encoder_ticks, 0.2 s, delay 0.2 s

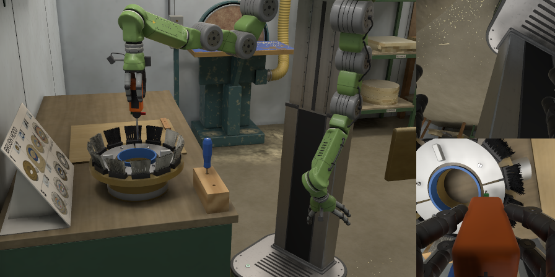R joints 6 34 59 19 124 144 -107, 639 -256 1144, 1 2 -100, -72 -70 -2, 35, tips 19 -24 146, 18 27 146, -18 25 145, -18 -25 146. L joints 7 -24 15 57 147 95 -98, 88 215 643, -53 0 -85, 36 -90 -23, 126, tips 18 74 147, 18 -74 147, -18 -74 147, -18 74 147. Torso joints 827. Base. Camera 1497 944 1577, -66 -65 -37, -71 70 2
2121,2436,2716,2262,3461,3686,829,35,19,-24,146,18,27,146,-18,25,145,-18,-25,146,2126,1774,2214,2701,3724,3134,929,126,18,74,147,18,-74,147,-18,-74,147,-18,74,147,827,0,0,2048

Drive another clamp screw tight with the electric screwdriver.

2145,2634,2478,2258,3529,3591,907,20,18,9,130,18,-18,122,-18,-19,122,-18,17,123,2128,1772,2214,2702,3724,3132,928,126,18,74,147,18,-74,147,-18,-74,147,-18,74,147,827,0,0,2048
